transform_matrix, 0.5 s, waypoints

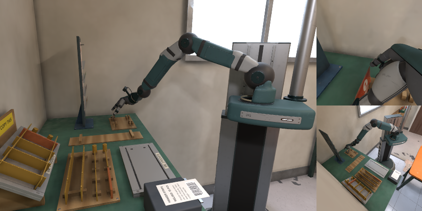R -35 -750 64, 42 -56 -71, -80 -60 0, 63, tips 15 -7 124, 15 100 126, 6 44 74. Base. Camera 1008 -102 412, -91 -32 -25, -34 94 2
matrix: 0.425 -0.800 0.424 -0.035 -0.568 -0.600 -0.564 -0.750 0.705 -0.001 -0.709 0.064; gripper: 0.063; thumb: 0.015 -0.007 0.124; index: 0.015 0.100 0.126; middle: 0.006 0.044 0.074
base: 0.000 0.000 0.000

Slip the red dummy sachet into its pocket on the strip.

matrix: 0.425 -0.799 0.426 -0.034 -0.565 -0.601 -0.565 -0.753 0.707 -0.001 -0.707 0.061; gripper: 0.053; thumb: 0.015 0.005 0.124; index: 0.016 0.091 0.126; middle: 0.006 0.044 0.073
